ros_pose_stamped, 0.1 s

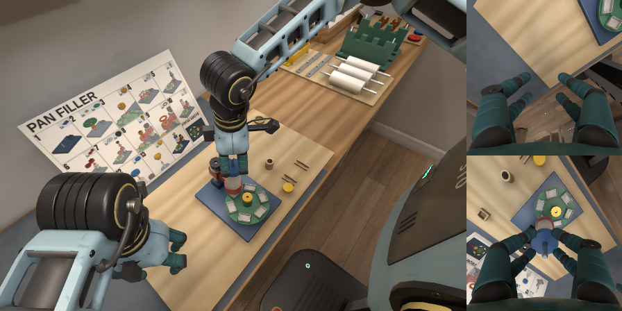R 418 46 180, 0 0 -100, -73 68 0, 20, tips 18 -18 130, 19 18 130, -19 22 131, -19 -22 131. L 380 286 180, 0 1 -100, -64 -77 0, 40, tips 19 28 131, 19 -28 131, -19 -28 131, -19 28 131. Base. Camera 204 261 608, 43 -43 -79, -74 -67 -3
right_pose: {position: {x: 0.4182, y: 0.0456, z: 0.1803}, orientation: {x: -0.398, y: 0.917, z: -0.001, w: 0.000}}
right_gripper: {position: 0.0205}
right_thumb: {thumb_x: 0.0185, thumb_y: -0.0184, thumb_z: 0.1300}
right_index: {index_x: 0.0186, index_y: 0.0183, index_z: 0.1304}
right_middle: {middle_x: -0.0186, middle_y: 0.0221, middle_z: 0.1310}
right_ring: {ring_x: -0.0186, ring_y: -0.0218, ring_z: 0.1307}
left_pose: {position: {x: 0.3799, y: 0.2861, z: 0.1800}, orientation: {x: -0.941, y: 0.339, z: 0.001, w: 0.003}}
left_gripper: {position: 0.0399}
left_thumb: {thumb_x: 0.0186, thumb_y: 0.0281, thumb_z: 0.1308}
left_index: {index_x: 0.0186, index_y: -0.0280, index_z: 0.1314}
left_middle: {middle_x: -0.0186, middle_y: -0.0276, middle_z: 0.1313}
left_ring: {ring_x: -0.0186, ring_y: 0.0276, ring_z: 0.1312}
base: {forward: 0.0000, left: 0.0000, turn_left: 0.000}

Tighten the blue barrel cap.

right_pose: {position: {x: 0.4187, y: 0.0459, z: 0.1807}, orientation: {x: -0.395, y: 0.919, z: -0.002, w: 0.000}}
right_gripper: {position: 0.0267}
right_thumb: {thumb_x: 0.0185, thumb_y: -0.0224, thumb_z: 0.1301}
right_index: {index_x: 0.0186, index_y: 0.0223, index_z: 0.1304}
right_middle: {middle_x: -0.0186, middle_y: 0.0261, middle_z: 0.1310}
right_ring: {ring_x: -0.0186, ring_y: -0.0258, ring_z: 0.1307}
left_pose: {position: {x: 0.3801, y: 0.2859, z: 0.1800}, orientation: {x: -0.941, y: 0.339, z: 0.001, w: 0.003}}
left_gripper: {position: 0.0397}
left_thumb: {thumb_x: 0.0186, thumb_y: 0.0282, thumb_z: 0.1308}
left_index: {index_x: 0.0186, index_y: -0.0281, index_z: 0.1313}
left_middle: {middle_x: -0.0186, middle_y: -0.0271, middle_z: 0.1312}
left_ring: {ring_x: -0.0186, ring_y: 0.0280, ring_z: 0.1313}
base: {forward: 0.0000, left: -0.0001, turn_left: 0.000}
